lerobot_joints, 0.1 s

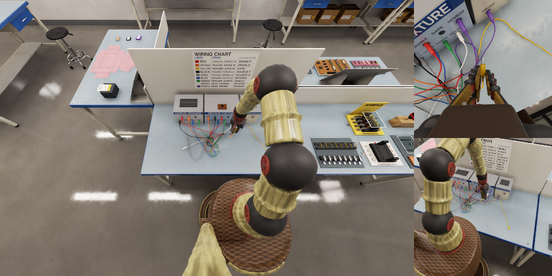R joints 1 27 44 88 -12 16 40, 579 -20 131, 10 -6 -99, -48 -87 0, 11. Torso joints 415. Base. Head 0 63. Camera 42 192 1086, 45 0 -89, 0 -100 0
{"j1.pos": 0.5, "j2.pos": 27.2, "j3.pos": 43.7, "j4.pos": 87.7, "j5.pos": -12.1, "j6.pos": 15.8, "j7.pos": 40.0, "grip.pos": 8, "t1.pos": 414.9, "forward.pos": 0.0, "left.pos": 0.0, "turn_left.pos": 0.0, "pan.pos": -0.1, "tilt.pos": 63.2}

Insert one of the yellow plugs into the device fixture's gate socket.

{"j1.pos": -1.1, "j2.pos": 30.2, "j3.pos": 40.8, "j4.pos": 87.0, "j5.pos": -6.4, "j6.pos": 14.1, "j7.pos": 17.2, "grip.pos": 0, "t1.pos": 414.9, "forward.pos": 0.0, "left.pos": 0.0, "turn_left.pos": 0.0, "pan.pos": -0.1, "tilt.pos": 63.2}
